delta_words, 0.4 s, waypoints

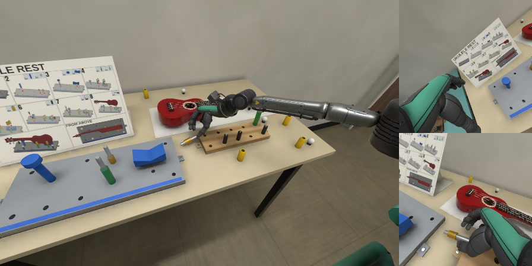R 5 416 457, -40 89 -24, -50 1 87, 32, tips 15 23 125, 24 70 126, 6 71 125, -10 40 66, -22 39 60. L -526 146 138, 1 100 0, 34 0 -94, 96, tips 15 12 123, 21 -106 124, 4 -106 125, -13 -107 122, -28 -104 102. Base. Head -20 36. Camera 471, 3 68 73, 100 -5 0

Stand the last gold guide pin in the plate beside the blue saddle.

R right 1 down 26 cw 3 close 19t500510500i500489500m500492500r500500499l500500500 L right 0 B500500500
